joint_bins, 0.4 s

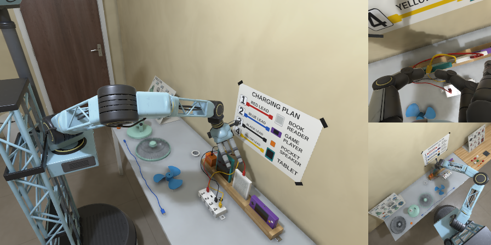R joints 66 59 70 99 106 -47 -46, 808 -266 228, 41 -3 -91, -25 -97 -8, 21, tips 0 -23 158, 30 125 157, 0 21 160, -30 124 157. Torso joints 499. Base. Camera 206 -1011 940, 36 78 -52, 91 -41 2

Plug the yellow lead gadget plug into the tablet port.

108 131 123 99 154 84 121 35 128 128 128 128 128 128 128 128 128 128 128 128 128 128 128 128
